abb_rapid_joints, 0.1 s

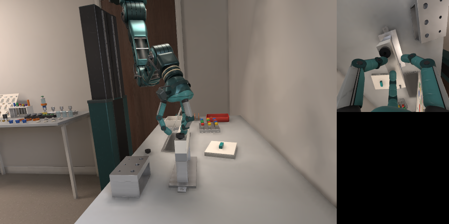R joints 58 19 91 9 -72 166, 346 -388 157, 0 1 -100, -72 69 0, 39, tips 0 -23 150, 26 15 152, -27 15 152. Torso joints 826. Base. Camera 459 -939 317, -25 95 -18, 97 24 -7
MoveAbsJ [57.8,19.4,90.7,9.4,-71.6,166.5], vmax, fine, tool0;
g_MoveTo 39.2;
Set_thumb [0.0,-22.7,149.8];
Set_index [26.4,15.2,152.1];
Set_middle [-26.5,15.3,152.1];
Set_torso [826.4];
Set_base [0.0,0.0,0.0];

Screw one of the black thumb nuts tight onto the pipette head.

MoveAbsJ [58.9,23.2,84.6,10.2,-69.1,164.9], vmax, fine, tool0;
g_MoveTo 46.5;
Set_thumb [0.0,-33.7,152.8];
Set_index [26.8,15.1,152.2];
Set_middle [-26.9,15.3,152.2];
